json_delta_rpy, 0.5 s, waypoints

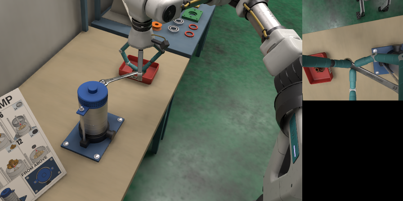R 504 -280 942, -6 -5 -100, 69 72 -8, 10, tips 0 -10 165, 10 6 167, -11 7 167. Base. Camera 328 430 1573, 12 -69 -71, -95 -29 12

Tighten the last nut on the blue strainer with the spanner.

{"arm": {"position": {"x": -34.9, "y": 47.2, "z": 0.2}, "rotation": {"roll": 0.0, "pitch": -0.4, "yaw": -23.6}, "grip": 0.00, "thumb": {"thumb_x": 0.0, "thumb_y": -0.7, "thumb_z": 0.6}, "index": {"index_x": -4.0, "index_y": -2.3, "index_z": -3.2}, "middle": {"middle_x": 6.1, "middle_y": -2.3, "middle_z": -3.1}}}
